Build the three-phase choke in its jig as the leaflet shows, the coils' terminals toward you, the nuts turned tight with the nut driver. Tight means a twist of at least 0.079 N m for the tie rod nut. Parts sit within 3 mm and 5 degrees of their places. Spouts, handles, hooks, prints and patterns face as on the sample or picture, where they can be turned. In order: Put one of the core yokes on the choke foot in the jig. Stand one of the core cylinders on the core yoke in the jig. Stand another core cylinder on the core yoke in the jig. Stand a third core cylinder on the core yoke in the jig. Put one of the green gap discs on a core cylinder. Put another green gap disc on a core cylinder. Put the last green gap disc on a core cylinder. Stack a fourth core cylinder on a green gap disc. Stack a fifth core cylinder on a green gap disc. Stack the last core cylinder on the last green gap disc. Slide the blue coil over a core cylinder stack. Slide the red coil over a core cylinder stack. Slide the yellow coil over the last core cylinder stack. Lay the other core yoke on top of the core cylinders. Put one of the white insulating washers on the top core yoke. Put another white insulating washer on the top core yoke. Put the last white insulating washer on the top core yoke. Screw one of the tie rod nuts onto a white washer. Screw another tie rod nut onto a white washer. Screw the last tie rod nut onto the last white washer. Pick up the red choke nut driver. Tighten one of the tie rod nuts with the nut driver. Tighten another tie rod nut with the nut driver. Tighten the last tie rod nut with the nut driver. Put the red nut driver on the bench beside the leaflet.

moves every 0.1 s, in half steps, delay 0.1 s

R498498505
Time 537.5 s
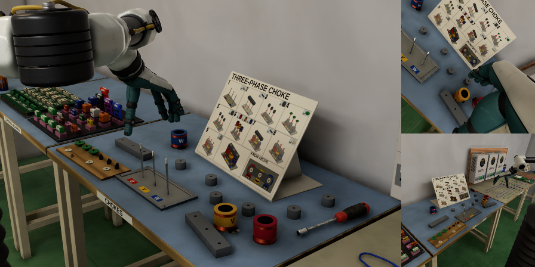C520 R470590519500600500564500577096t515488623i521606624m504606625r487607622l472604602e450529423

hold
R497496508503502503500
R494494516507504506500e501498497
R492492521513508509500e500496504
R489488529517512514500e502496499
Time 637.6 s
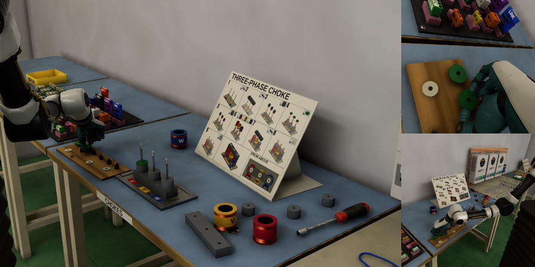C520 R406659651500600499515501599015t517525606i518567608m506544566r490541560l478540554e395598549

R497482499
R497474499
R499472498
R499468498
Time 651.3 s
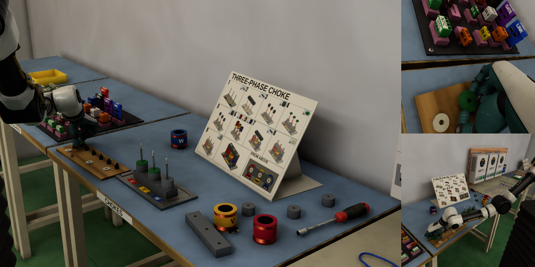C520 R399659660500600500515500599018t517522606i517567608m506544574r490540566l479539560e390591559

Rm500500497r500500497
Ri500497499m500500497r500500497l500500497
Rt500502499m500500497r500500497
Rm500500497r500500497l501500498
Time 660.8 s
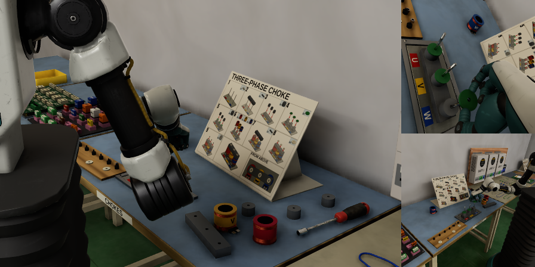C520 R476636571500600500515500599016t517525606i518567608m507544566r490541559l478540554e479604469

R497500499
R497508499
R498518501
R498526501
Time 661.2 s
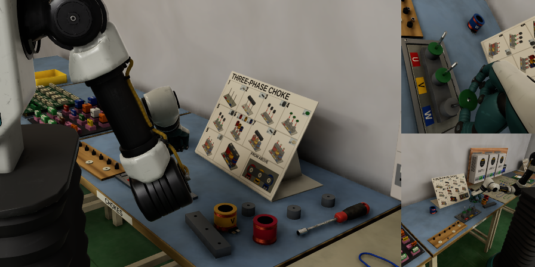C520 R476637571500600500515500599016t517525606i518567608m507544566r490541559l478540554e479604469

R498530501
R497530499
R497530499
R498530501
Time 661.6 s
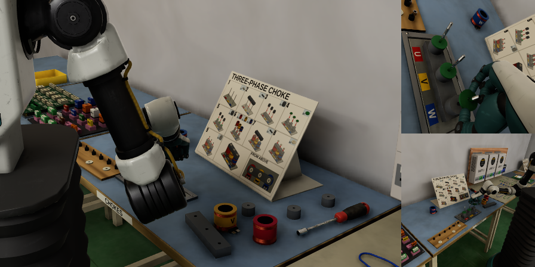C520 R476645571500600500515500599016t517525606i518567608m507544566r490541559l478540554e476605468

R498528501
R498522501
R497514499
R497506499
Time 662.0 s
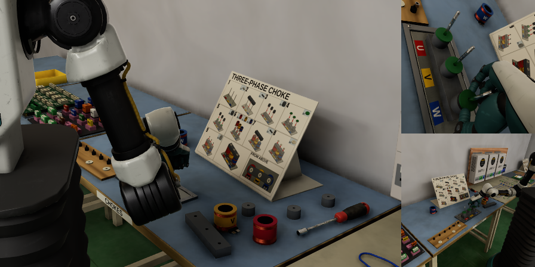C520 R476650571500600500515500599016t517525606i518567607m507544566r490541559l478540554e474606467

hold
hold
Ri500498499
Rt500500501i500499500
Rt500498500i500502500
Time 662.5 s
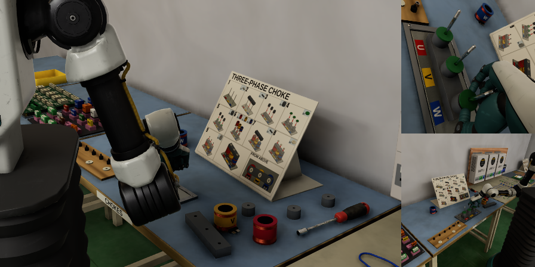C520 R476650571500600500515500599016t517525606i518567607m507544566r490541559l478540554e474606467

Rt500495500i500504500
Rt499494500i499505500
Rt499497500m500500501r500500501l500500501
Rm500500504r500500502l501499502
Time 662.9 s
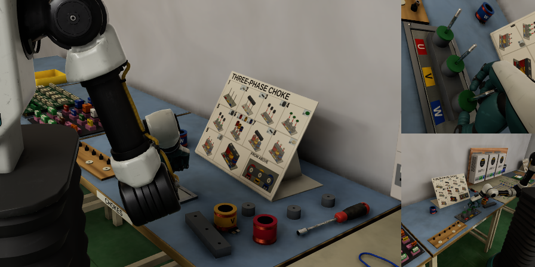C520 R476650571500600500515500599023t517519606i517572607m507544566r490541559l478540554e474606467

Ri500501500m500500506l501499504
Rm500500505r500500502l501499504
Rm500500504r500500502l500500503
Ri500501500r500500502l500500502
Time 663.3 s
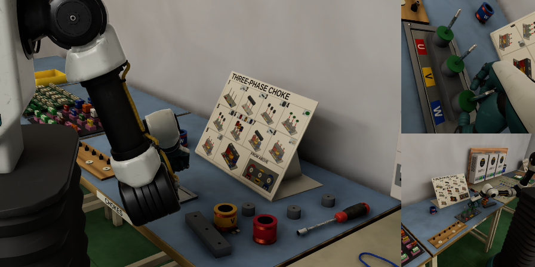C520 R476650571500600500515500599024t516519606i517574607m507543574r490541563l478539559e474606467

Rr500500502
Rr500500502
R500488500
R500472500
R498450501r500499501
R498428501
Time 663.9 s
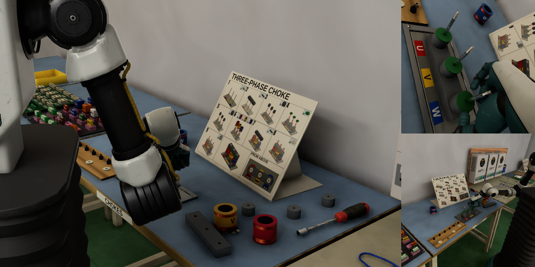C520 R476647571500600500515500599024t516519606i517574607m507543574r490541565l478539559e476605467

R498424501r500499501
R497438499
R496460500
hold
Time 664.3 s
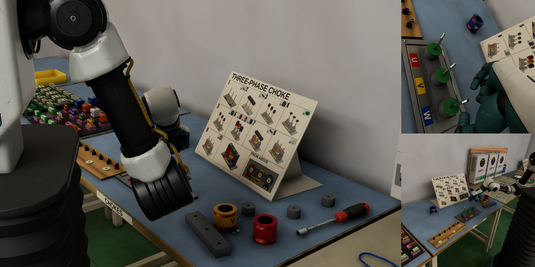C520 R476635571500600500515500599024t516519606i517574607m507543574r490540566l478539559e480603469

R498494501
hold
hold
Rt500500501i500501502m500500501
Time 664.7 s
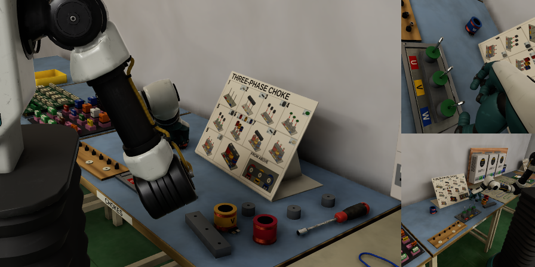C520 R476632571500600500515500599024t516519606i517574607m507543574r490540566l478539559e481603470

Rt501496509i500507511m499501512
Rt501486516i501519517m498514535
Rt500475515i504526513m499537546
Rt499475508i507521505m501557536
Rm502542516
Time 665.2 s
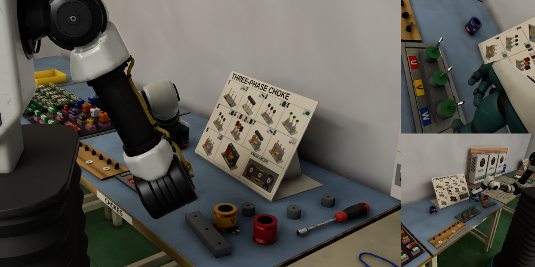C520 R476632571500600500515500599056t517505622i518595625m505557610r490540566l478539559e481603470

Rt499493498i503503499m501527501
Rt499497499i501501500m500511499
hold
hold
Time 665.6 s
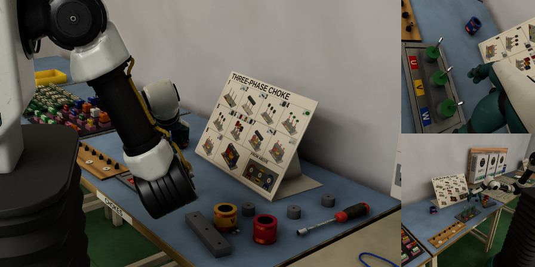C520 R476632571500600500515500599096t516489623i523606624m506604625r490540566l478539559e481603470

hold
R515494493500514500500t500514501i500488501m500491499
R530492484500526500500t500517501i500485501m500488499
R546494477500534500500t500514501i500487500m500488500
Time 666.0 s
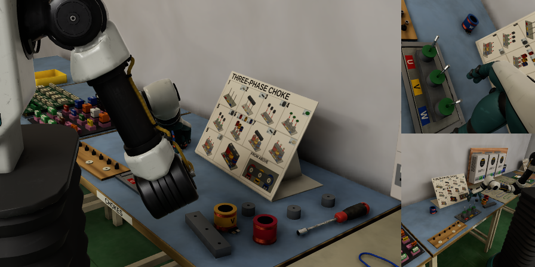C520 R479632570499600500524500597082t515499624i523595626m506598625r490540566l478539559e483602468

R557498472499538498500t500512500i500489500m500487501
R565502468499538498500t500512500i500488500m500488500
R568506467499538498500t500505500i500495500m500488500
R572512465500538500500t500504500i500495500m500495500
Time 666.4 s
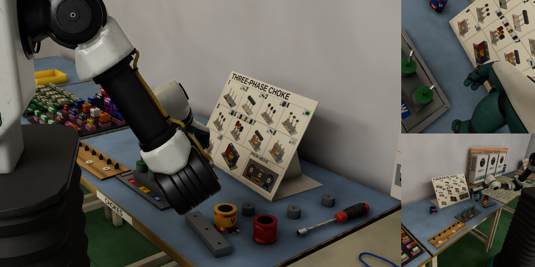C520 R491632564500600500546500589056t515512624i523582625m506584625r490540566l478539559e491598464

R574516464500538500500t500499500i500499500m501500500
R574518464500538500500t500505500i500496500m500499500r500500498l501500499
R574522464499540498500t500502500i500498500m500498500r500501500l501500500
R572526465499540498500t500503500i500498500m500497500
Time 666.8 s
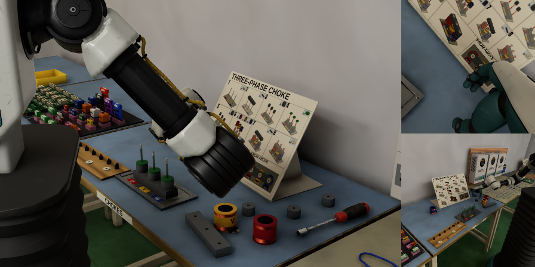C520 R507636557500600500569500573050t515514625i523579625m506581625r490540565l479539559e505586459

R568528467501538497500t499500500i501500500r500500501l500500501
R564530471502538499500
R556530474500538500500t500499500
R543526478498532501500
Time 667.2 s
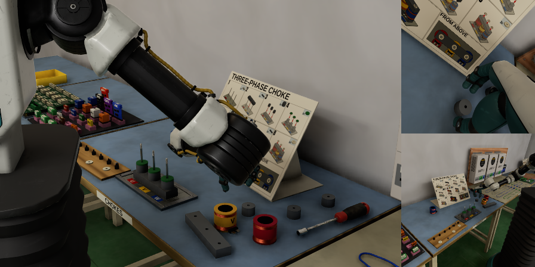C520 R521643550500600501586500551048t515515625i524579625m506579625r490540566l479539560e511580457

R530520484499526498500i499500500
R515510493499514498500
hold
hold
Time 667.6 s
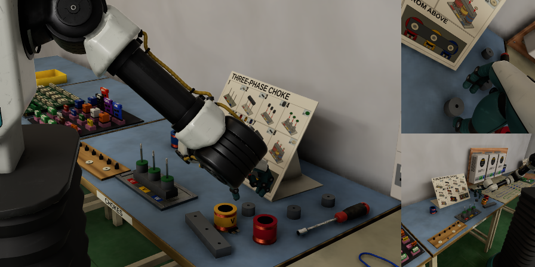C520 R527647547500600500593500537049t515515625i523579625m506579625r490540566l479539560e509581458

hold
R497514499
R498528496
R498534496
R498528501
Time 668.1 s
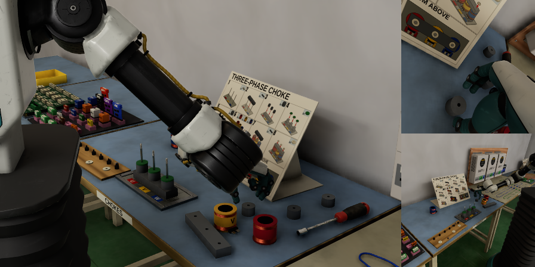C520 R527650547500600500593500537049t515515625i523579625m506579625r490540566l479539560e507584458

R496522502
R496514502
R498506501
hold
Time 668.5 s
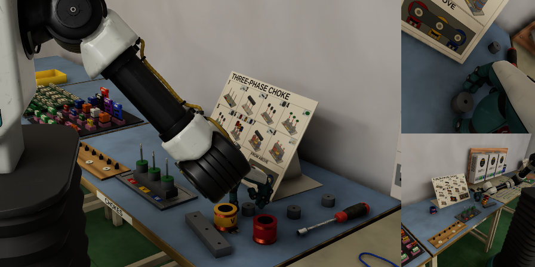C520 R527655547500600500593500537049t515515625i523579625m506579625r490540566l479539560e502588458

hold
Rt500505500i500495500m500495500
hold
Rt500505500i500495500m500495500
Rt500505500i500495500m500495500
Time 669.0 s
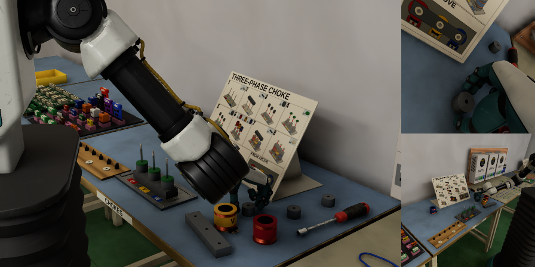C520 R527656547500600500593500537041t515519625i523574625m506574625r490540566l479539560e502589458

Rt500504500i500495500m500495500
Rt500504500i500495500m500495500
Rt500505500i500495500m500495500
Rt500505500i500499500m500495500
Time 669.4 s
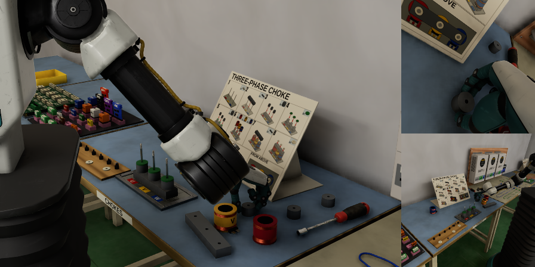C520 R527656547500600500593500537031t515523625i523569626m506569625r490540566l479539560e502589458

Rt500501500i500499500m500499500
Rt500507498i500496499m500497498r500500499l500500499
Rt501514496i499492498m500494497r500500497l500500497
Rt501518495i499491497m499491496l501500497
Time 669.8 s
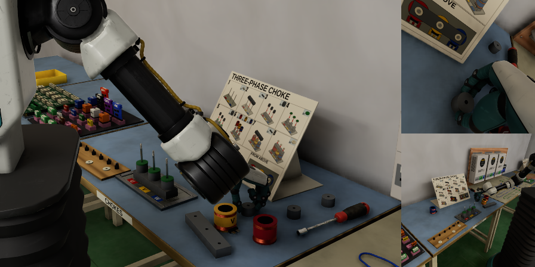C520 R527656547500600500593500537027t515525624i524567625m506567625r490540566l479539559e502589458

Rt501516496i499492498r500500497
Rt501517496i499491498r500500497l501501498
Ri499492498l501500498
Rr500500497l500500498
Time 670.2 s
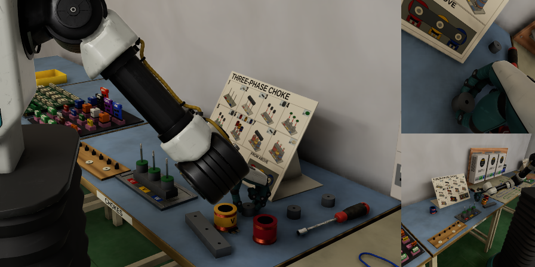C520 R527656546500600500593500537025t515526624i524566625m506567625r490540562l479540556e502589458

Rm500491497l500500498
Rr500501497l500500498
hold
R498494501r500501498l500501498
R498480501
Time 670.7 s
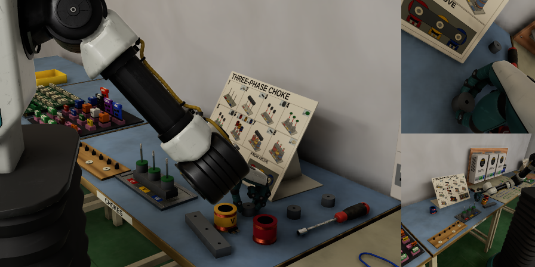C520 R527656546500600500593500537025t515526624i524566625m506567625r490541558l479540553e502589458

R496464502
R488448508500494500500r499501499l500501499
R477442517500484500500
R461444531500472500500
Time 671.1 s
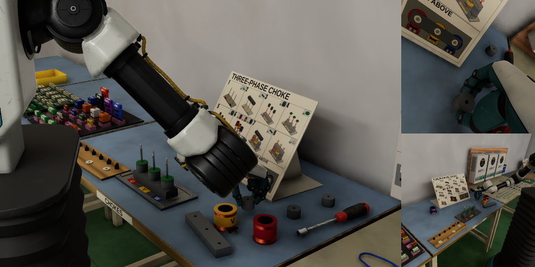C520 R527650547500600500592500538025t515526624i524566625m506567625r490541557l478541551e507584458

R447452542500466500500r500502499
R434458552500462500500
R425458558500460500500
R422458560500460500500
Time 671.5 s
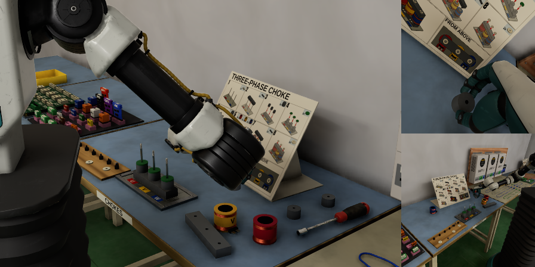C520 R515639556500600500579500561025t515526624i524566625m506567625r490543556l478542551e505586461

R419460563500462500500
R416462567500462500500
R412462568500460500500
R413466566500460500500
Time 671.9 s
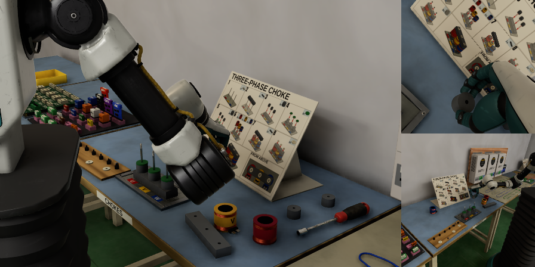C520 R500632568500600500562500579025t515526624i524566625m506567625r490543556l478542551e495595469

R412468567500460500500
R413472566500460500500
R417474564500462500500
R421478562500462500500
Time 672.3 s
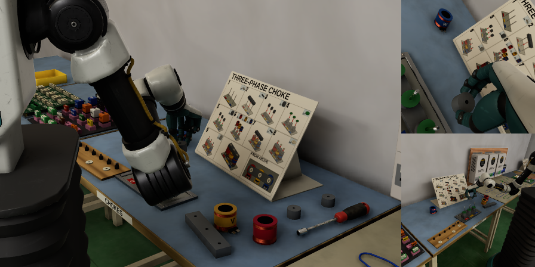C520 R482626582500600500537500593025t515526624i524566625m506567625r490543556l478542551e476603483

R424480559501460502500
R429486552501460502500
R436490547500462500500
R450494536502468499500
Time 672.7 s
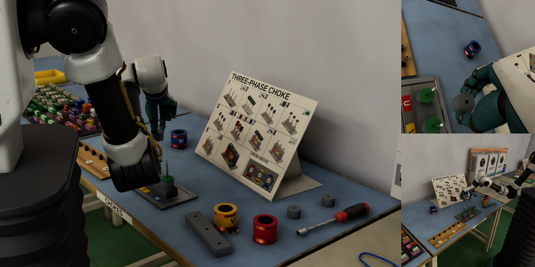C520 R466623595500600500509500600025t515526624i524566625m506567625r490543556l478542551e463604497

R462496528503474501500
R480498514501484502500
R493496503500494500500
R498496496
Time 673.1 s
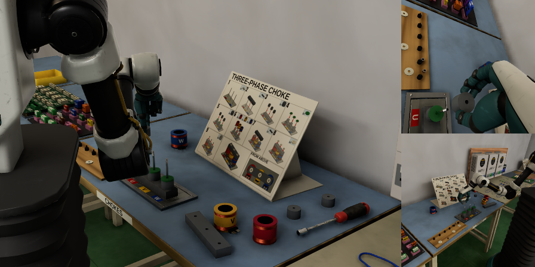C520 R458623601500600500490500599025t515526624i524566625m506567625r490543556l478542551e458602503

hold
hold
R493504490
R488514483501500502500
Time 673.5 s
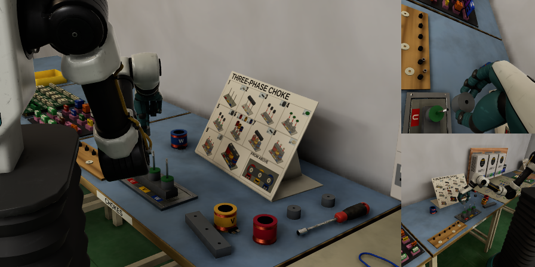C520 R458623601500600500489500599025t515526624i524566625m506567625r490543556l478542551e458602503

R487518482t500517495i498492498m501492498
R489514485
R491510491
R496506495
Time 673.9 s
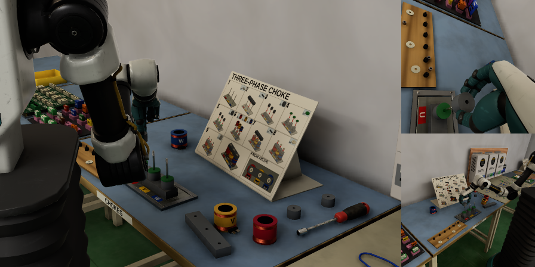C520 R456626598499600500489500599025t515526624i523566625m507567626r490543556l478542551e457604499

R499504498
R499504498
hold
hold
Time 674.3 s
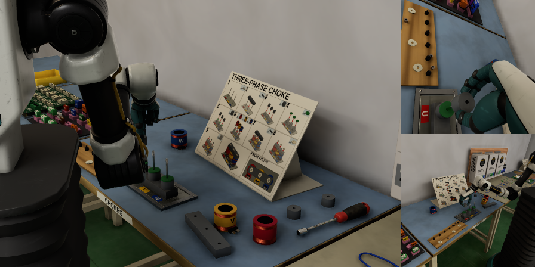C520 R456628598499600500490500599025t515526624i523566625m507567626r490543556l478542551e456604498

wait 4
R498496496
hold
Rt502516496m499491497
hold
hold
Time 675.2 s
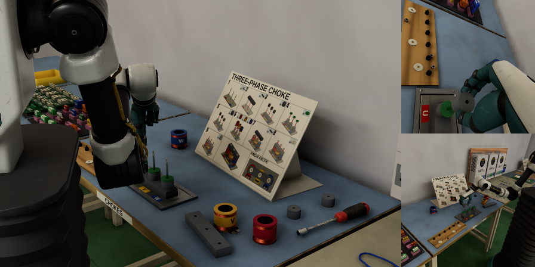C520 R456629598499600500489500599025t515526624i523566625m506567626r490543556l478542551e456604498

R499506498
R499518498
R499532498
R497540499
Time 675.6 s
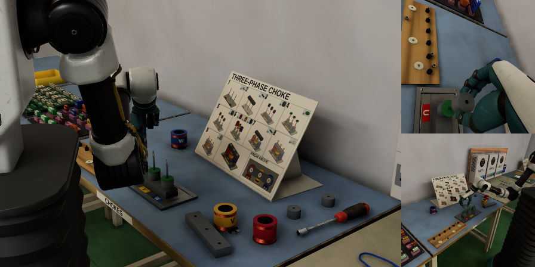C520 R456633598499600500490500599025t515526624i523566625m506567626r490543556l478542551e456604497

R497542497
R497536497500500500500
R499526498
R499514498
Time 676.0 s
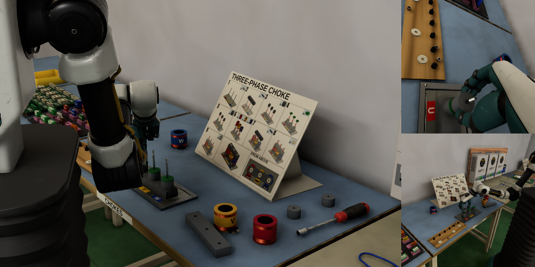C520 R456640598499600500489500599025t515526624i523566625m506567626r490543556l478542551e456605496

R499504498
hold
hold
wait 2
R499498498
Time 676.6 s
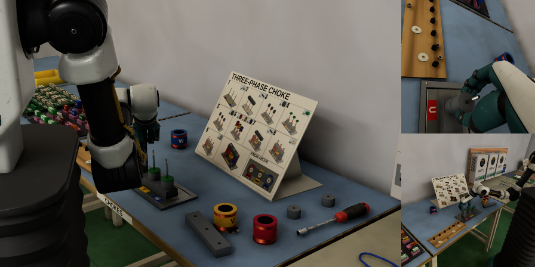C520 R456642598499600500489500599025t516526624i523566625m506567625r490543556l478542551e455605495

hold
Rt500516496
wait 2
Rt500508498i500496499m500496498
Rt501500500i500500501m500499500
Rt500498500i500502500m500502500
Rt500496500i499504500m500504500
R497500499t499494500i500507499m500507500r500499502l500499501
R497498499r500496504l501497503
Rt500498500i501503500m500503500r500499505l501498505
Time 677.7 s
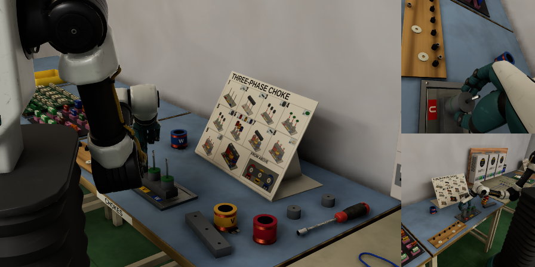C520 R456642598499600500490500599034t516522624i523571625m506571625r490543556l478541551e456605495

Rr500499503
Rr500501504l500500502
Rl500500502
Rr500500503
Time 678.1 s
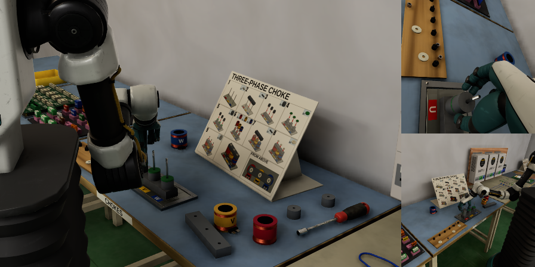C520 R456642598499600500490500599040t515520624i524574625m506574626r490541561l478539556e455605495

Rr500500502l501500502
hold
R499488498t500495500i500504500m500505500r500499501l500500502
R499472498r500499501
R502448499r500499501l500500501
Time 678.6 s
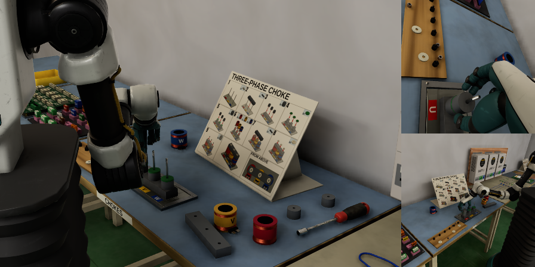C520 R456642598499600500489500599041t515519624i524575625m506575626r490541565l479539558e456605495

R509430500500502496500
R535434504499504489500i500501500
R570460510500510480500
R598480513500514471500
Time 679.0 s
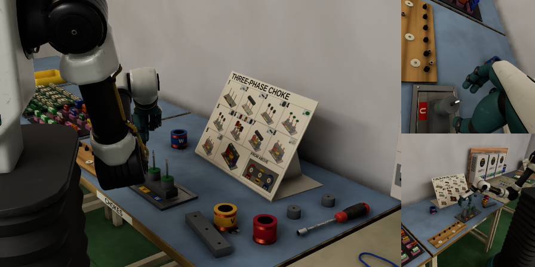C520 R461629598504600500492500600049t515515624i524578625m506579626r490540566l478539559e460603499

R607484513501514469500
R606478511501514469500
R602474506501514469500
R600468503501514469500
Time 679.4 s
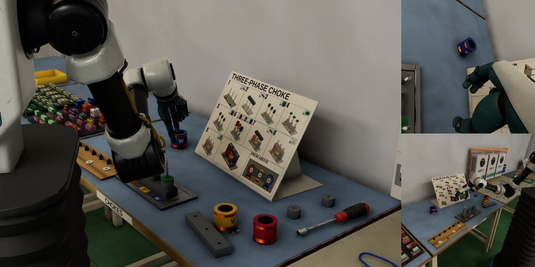C520 R482626601523597499501501600049t515515624i524579625m506579626r490540566l478539559e467601501

R601464500501514469500
R601460500501514469500
R598458499501514469500
R595454496502514471500
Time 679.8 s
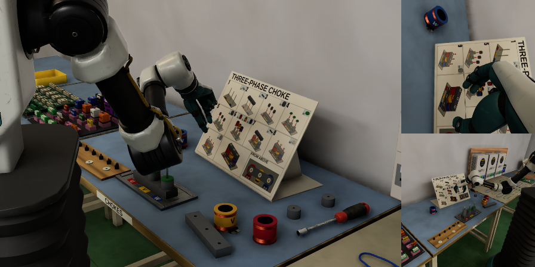C520 R504619602543590496511499599049t515515624i524579625m506579626r490540566l478539559e475597503

R595450492502514471500
R592446489500514471500
R591444487500514471500
R586442487500512471500
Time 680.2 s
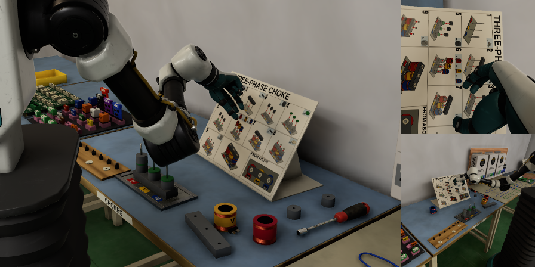C520 R525610600560579491521495598049t515515624i524579625m506579626r490540566l478539559e483593505

R586442485500512471500
R582440482500512471500
R577438480501512473500
R575448477499512478500
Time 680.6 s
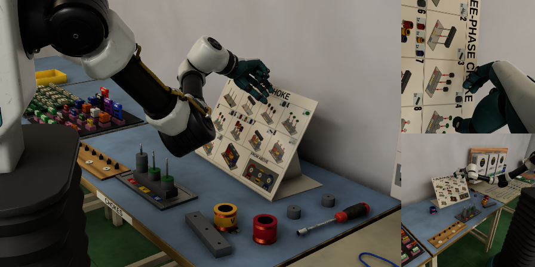C520 R547596597575564485529489595049t515515624i524579625m506579626r490540566l478539559e493586505

R582464472498512486500
R586482463496512491500
R591492454495512494500
R590498450495512498500
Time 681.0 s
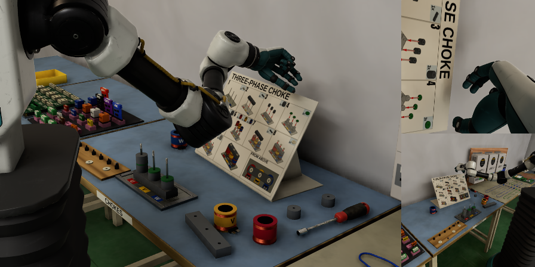C520 R565590590579556476536488593049t515515624i524579625m506579626r490540566l478539559e501580503

R584504448496512500500
R576516445495512504500
R569536440496510511500
R565546435496510515500
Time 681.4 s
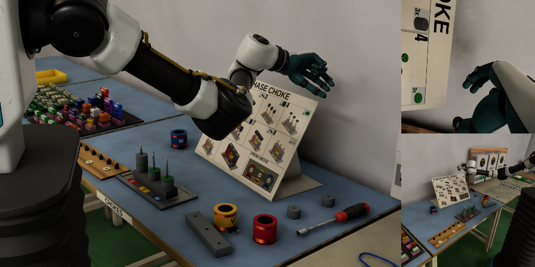C520 R581592581577556469543491590049t515515624i524579625m506579626r490540566l478539559e508575499

R562548432497510517500
R553550434500510520500
R539558441502508523500
R518568457508504527500
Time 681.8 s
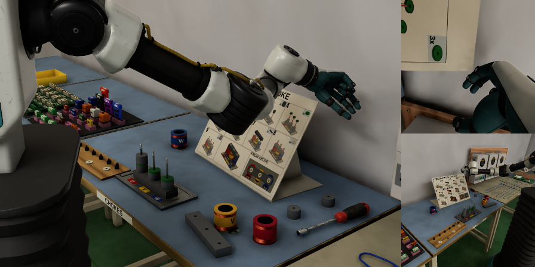C520 R595605566565566462551500586049t515515624i524579625m506579626r490540566l478539559e516569491

R496572476514500531500
R482574484518498534500
R475570489519500533500
R472566491521502532500
